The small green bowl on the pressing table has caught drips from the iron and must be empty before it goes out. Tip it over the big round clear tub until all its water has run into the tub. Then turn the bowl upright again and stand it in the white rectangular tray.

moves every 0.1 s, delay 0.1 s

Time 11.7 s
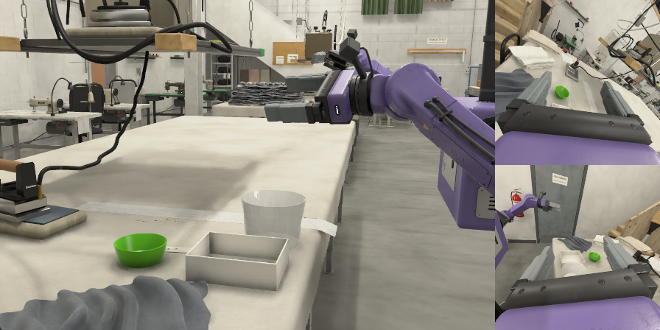C512 R561505609450507414419463545094e661545654 L516519466411507545538458582094e615562393

hold
L498503503499500500500
L494508508498501499500
L488517518495502498500
L480527528491503496500
L474537537487504495500
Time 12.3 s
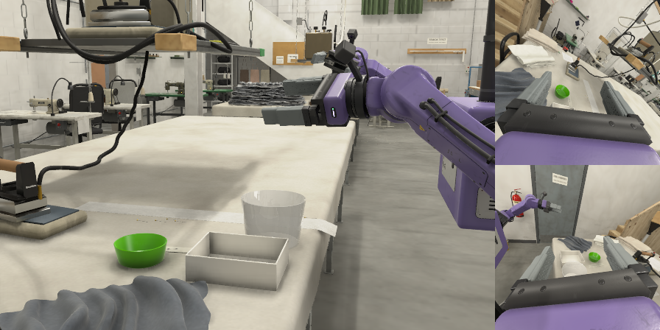C512 R561505609450507414419463545094e661545654 L515522469411509545538460583094e614560393

L470542542485505494500
L469544544484505494500
L469545544484505493500
L470545544483505493500
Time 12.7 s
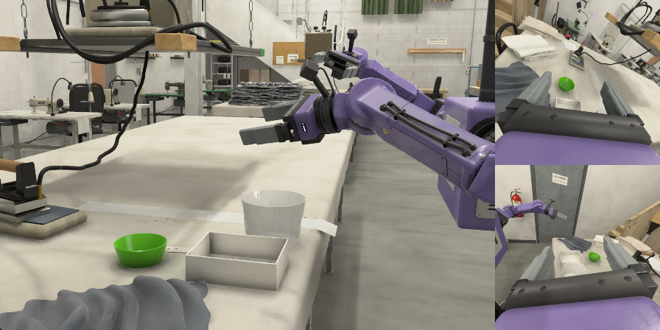C512 R561506609449507414419463545094e661545654 L505535482415522547541471587094e601548393

L470545543483505493500
L469545543483506493500
L468545542484506494500
L468545542484506494500
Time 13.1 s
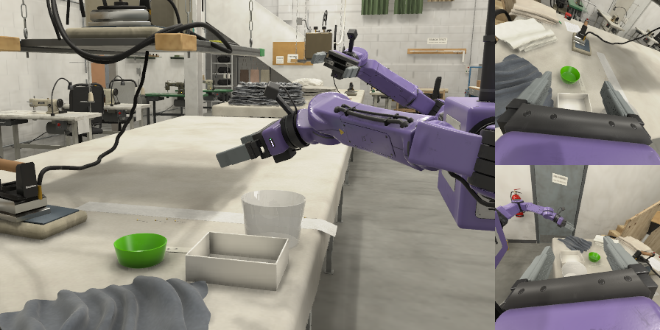C512 R561505609449507414419463545094e661545654 L494550497420538546544485588094e583533400

L468546541484505494488
L468545540484505493500
L468545540484505493488
L468545539484505494500e461494559
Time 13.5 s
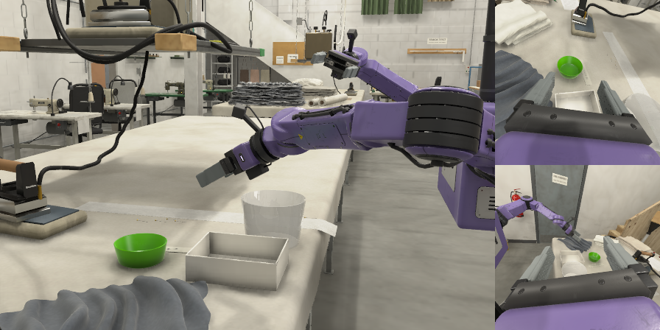C512 R561506609449507414419463545094e661545654 L483566511426553543549498587082e566523416

L467545538484505494488
L466545536486505495500
L465545535488504495488
L466544532492503497500
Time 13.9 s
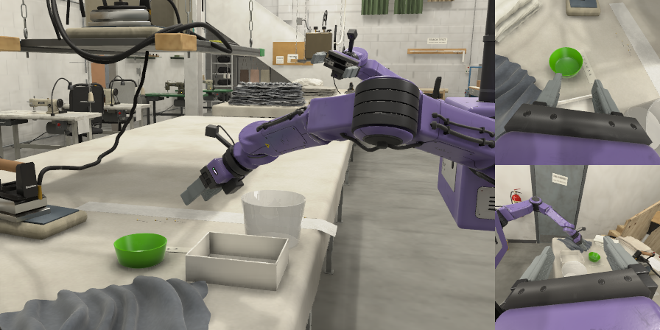C512 R561506610449507414419463545094e661545654 L472582524433565536555510583058e554522437

L467540528494502498500
L473532521
L481521513
L490511506500500500500
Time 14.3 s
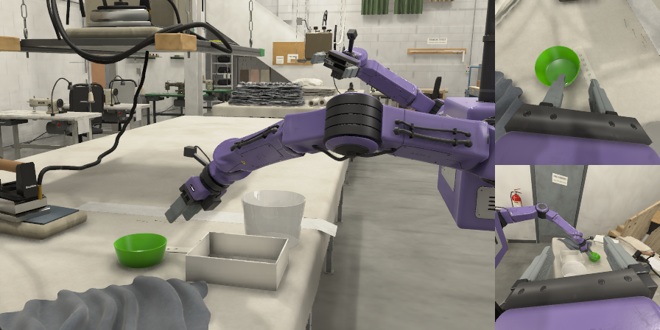C512 R561506610449507414419463545094e661545654 L460596534437571532558515580046e547530456

L496504502
hold
hold
hold
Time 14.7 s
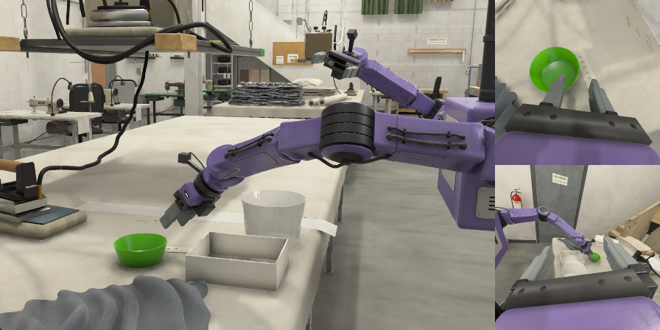C512 R561505609450507414419463545094e661545654 L458599535437571532558515580046e546533459

L495505502
L489512505
L479522510
L473529514
L473530514
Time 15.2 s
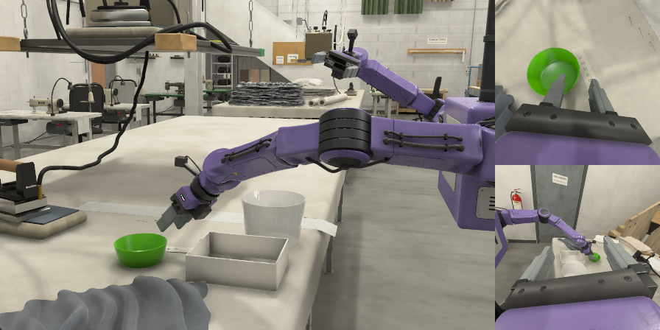C512 R561505609449507414419463545094e661545654 L455602537437571532558515580046e546537463

L478526511
L486517507
L492510503
L496504501
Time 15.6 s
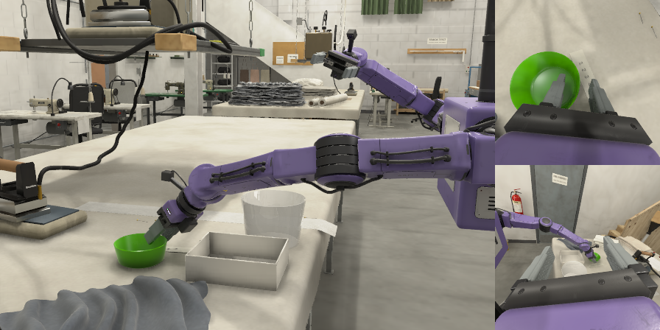C512 R561506610449507414419463545094e661545654 L447612541437571532558515580046e547550476

hold
hold
L500500500500500500460
L500499500500500500460
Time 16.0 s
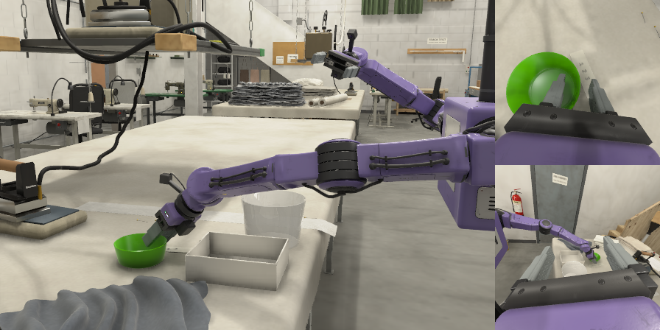C512 R561506609450507414419463545094e661545654 L446613542437571532558515580046e547552479

L500499500500500500460
hold
hold
hold
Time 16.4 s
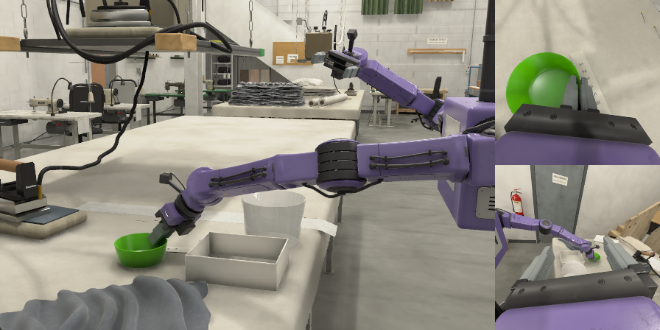C512 R561506610450507414419463545094e661545654 L446613542437571532558515580008e547552479

hold
hold
L500497500
L500494500
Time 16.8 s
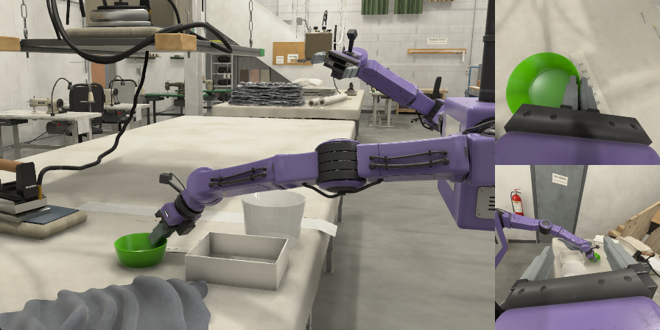C512 R561506610450507414419463545094e661545654 L446613542437571532558515580008e547552479

L501486500
L503477501
L509464503500501500500
L516454505500502500500
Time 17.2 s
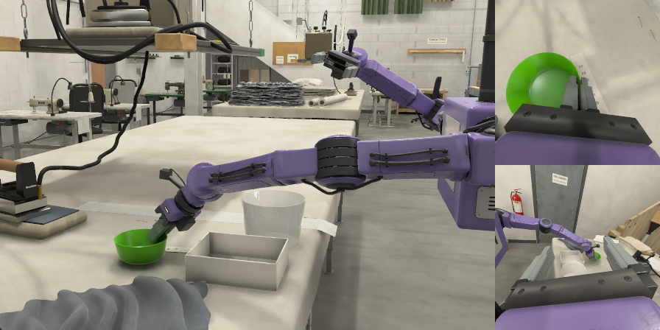C512 R561506610450507414419463545094e661545654 L446609542437571532558515580008e547549477

L526450507500505500500
L536452510500508500500
L545458513499510500500
L552465515499512499500
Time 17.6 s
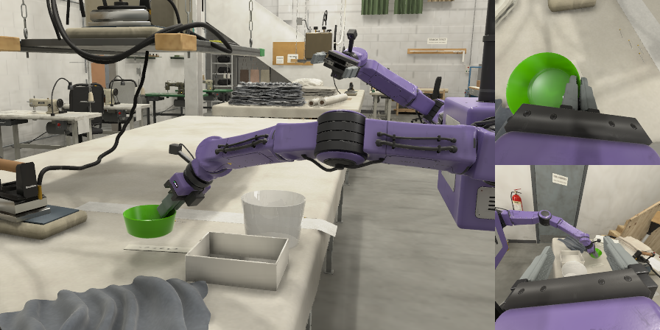C512 R561506610450507414419463545094e661545654 L453593544438570535561515578008e546536468

L556471516499513499500
L559476517500514499500
L561481518500514499500
L562485518500514499500
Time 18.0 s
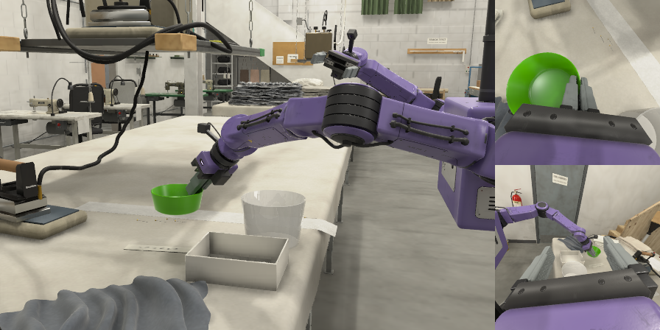C512 R561506610450507414419463545094e661545654 L471582549444571543572516568008e548524458

L562489518500514499500
L563491518500514500500
L563493519500514500500
L564495519499515499500
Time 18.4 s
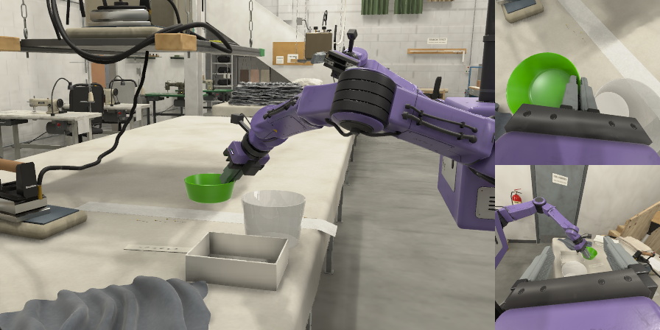C512 R561506610450507414419463545094e661545654 L492577555451571551582516556008e551519452

L564496518499515499500
L564498518500515499500
L564499518500514499500
L564500518500514499500
